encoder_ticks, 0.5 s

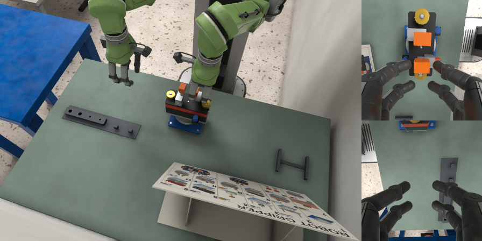R joints 0 -6 54 69 110 159 110, 504 -197 989, 0 0 -100, 100 0 0, 33, tips 18 -25 147, 18 24 146, -18 24 146, -18 -24 146. L joints -19 3 42 72 115 159 132, 494 34 981, -2 -8 -100, -100 0 2, 32, tips 18 24 147, 18 -24 147, -18 -18 145, -18 18 145. Torso joints 800. Base. Camera 933 111 1603, -46 -15 -88, -30 95 -1
2047,1981,2666,2831,3300,3861,3302,33,18,-25,147,18,24,146,-18,24,146,-18,-24,146,1831,2079,2528,2872,3360,3857,3547,32,18,24,147,18,-24,147,-18,-18,145,-18,18,145,800,0,0,2048

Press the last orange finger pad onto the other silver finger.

2047,1981,2666,2830,3300,3862,3302,33,19,-26,146,18,24,146,-18,24,146,-18,-24,147,1862,1982,2755,2725,3331,3876,3173,33,18,25,147,18,-25,147,-18,-23,147,-18,23,147,800,0,0,2048
